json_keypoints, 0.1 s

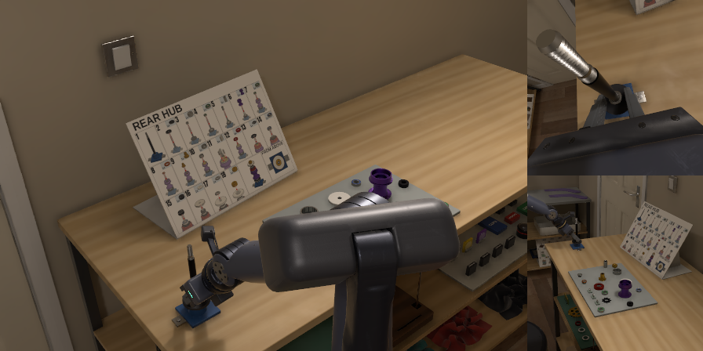R 511 41 55, 64 6 -76, 9 -100 0, 34. Base. Camera -343 462 938, 69 -48 -54, -60 -80 -4
{"arm": {"points": [433.5, 33.4, 146.6, 508.3, 67.8, 55.2, 513.5, 13.6, 55.2]}, "base": [0.0, 0.0, 0.000]}

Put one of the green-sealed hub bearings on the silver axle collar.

{"arm": {"points": [432.5, 33.5, 147.3, 507.3, 67.9, 55.8, 512.4, 13.7, 55.8]}}
